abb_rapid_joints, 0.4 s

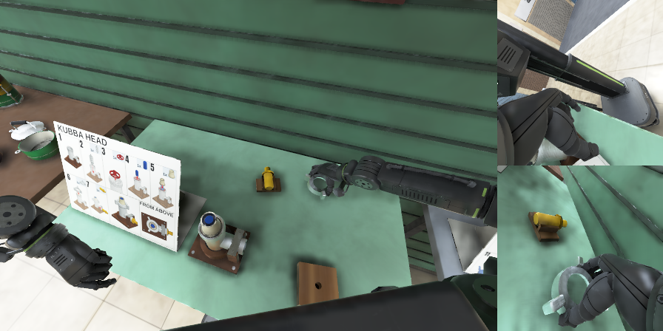R joints 44 74 -76 108 48 -31 30, 465 -312 45, 0 0 -100, 93 36 0, 73, tips 13 -3 104, 18 83 105, 3 83 105, -11 77 102, -23 78 90. L joints 58 92 -83 124 119 -74 -133, 267 295 135, 17 -28 -95, 85 53 0, 41, tips 12 -3 104, 13 -75 105, 5 -37 62, -8 -34 55, -18 -33 50. Torso joints 766. Base. Head -8 52. Camera 127 -11 629, 61 -9 -79, -14 -99 0
T_ROB_R: MoveAbsJ [44.2,74.0,-75.7,108.4,48.3,-31.2,30.4], vmax, fine, tool0;
T_ROB_R: g_MoveTo 73.5;
T_ROB_R: Set_thumb [13.2,-2.7,104.4];
T_ROB_R: Set_index [18.0,83.4,104.9];
T_ROB_R: Set_middle [2.8,83.4,104.9];
T_ROB_R: Set_ring [-10.7,77.5,101.7];
T_ROB_R: Set_little [-23.1,78.2,90.3];
T_ROB_L: MoveAbsJ [57.9,91.8,-83.3,124.4,119.1,-73.6,-133.3], vmax, fine, tool0;
T_ROB_L: g_MoveTo 40.8;
T_ROB_L: Set_thumb [12.4,-2.5,104.1];
T_ROB_L: Set_index [12.6,-75.4,105.2];
T_ROB_L: Set_middle [5.3,-36.5,62.1];
T_ROB_L: Set_ring [-8.2,-33.7,55.3];
T_ROB_L: Set_little [-18.0,-32.8,49.9];
Set_torso [765.6];
Set_base [0.0,0.0,0.0];
Set_head [-8.2,51.7];

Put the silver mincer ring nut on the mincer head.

T_ROB_R: MoveAbsJ [52.2,74.8,-77.2,116.0,68.9,-35.2,3.1], vmax, fine, tool0;
T_ROB_R: g_MoveTo 58.4;
T_ROB_R: Set_thumb [13.1,22.4,104.4];
T_ROB_R: Set_index [16.9,68.1,105.9];
T_ROB_R: Set_middle [3.3,76.4,105.1];
T_ROB_R: Set_ring [-9.9,72.8,101.8];
T_ROB_R: Set_little [-23.1,78.2,90.2];
T_ROB_L: g_MoveTo 41.3;
T_ROB_L: Set_thumb [13.2,-2.7,104.1];
T_ROB_L: Set_index [12.5,-75.4,105.2];
T_ROB_L: Set_middle [5.3,-36.5,61.6];
T_ROB_L: Set_ring [-8.2,-33.6,55.3];
T_ROB_L: Set_little [-17.8,-32.8,49.8];
